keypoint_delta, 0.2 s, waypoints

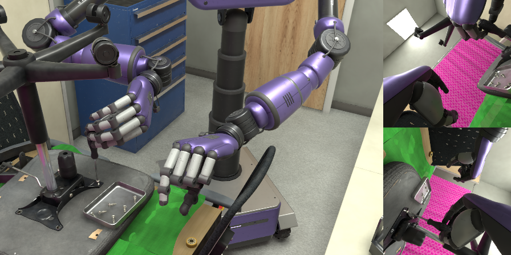R -273 686 1073, -85 27 -45, 46 -5 -89, 26, tips 26 55 218, 37 107 219, 7 108 219, -21 102 213, -48 106 191. L -24 759 866, -33 66 -68, 53 72 44, 45, tips 27 -33 218, 27 -131 220, 11 -76 130, -17 -70 116, -37 -68 104. Camera 1605, 1 52 86, 100 -2 0

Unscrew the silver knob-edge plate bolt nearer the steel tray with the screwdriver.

R501498501506499487492500513t504527492i499480493m501493497 L500500500t500500500i500500500m500500500r500499500l500500500
